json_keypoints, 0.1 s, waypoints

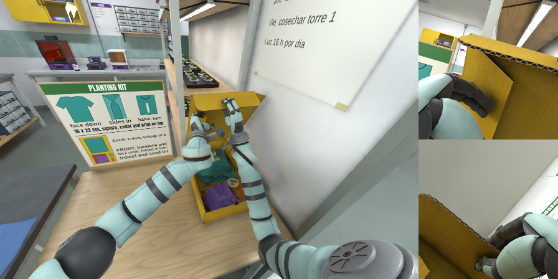R 533 -313 1211, 94 3 34, -34 6 94, 0, tips 13 40 103, 18 51 103, 4 50 104. L 567 -269 1141, 50 -83 -25, -83 -38 -41, 45, tips 13 -11 104, 18 -68 105, 4 -68 105. Base. Head -27 30. Camera 131 -43 1402, 71 -39 -58, -45 -89 5
{"right": {"points": [420.6, -316.7, 1170.2, 536.9, -313.3, 1201.2, 530.1, -312.1, 1220.0], "thumb": [13.5, 39.9, 103.0], "index": [17.9, 50.5, 102.8], "middle": [4.1, 50.2, 104.1]}, "left": {"points": [506.2, -170.1, 1171.2, 539.9, -281.6, 1127.7, 593.5, -256.8, 1154.0], "thumb": [12.6, -10.8, 104.2], "index": [17.8, -68.3, 105.2], "middle": [3.9, -67.6, 105.3]}, "base": [0.0, 0.0, 0.000], "head": [-0.469, 0.525]}

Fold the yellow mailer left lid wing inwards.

{"right": {"points": [420.6, -315.6, 1169.0, 536.7, -312.6, 1200.8, 529.8, -311.4, 1219.5], "thumb": [16.4, 56.0, 95.9], "index": [17.5, 43.4, 99.8], "middle": [4.1, 36.2, 97.1]}, "left": {"points": [509.2, -176.8, 1173.5, 545.4, -288.1, 1131.3, 599.1, -261.2, 1157.5], "thumb": [12.7, -10.7, 104.2], "index": [18.5, -69.8, 105.0], "middle": [4.3, -66.5, 105.1]}, "base": [-0.3, 0.1, 0.001], "head": [-0.459, 0.532]}
